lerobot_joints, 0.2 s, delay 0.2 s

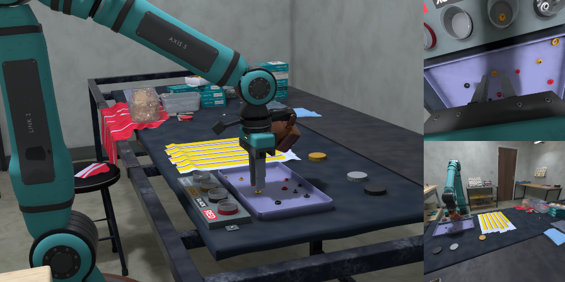R joints 13 -8 131 0 57 -7, 496 -99 34, 0 0 -100, 9 100 0, 26. Camera -7 -1170 464, 33 90 -27, 93 -36 -5
{"j1.pos": 12.7, "j2.pos": -8.4, "j3.pos": 130.9, "j4.pos": -0.3, "j5.pos": 57.4, "j6.pos": -7.4, "grip.pos": 24}

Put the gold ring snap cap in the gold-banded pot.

{"j1.pos": 12.9, "j2.pos": -7.5, "j3.pos": 132.0, "j4.pos": -0.3, "j5.pos": 55.4, "j6.pos": -7.5, "grip.pos": 24}
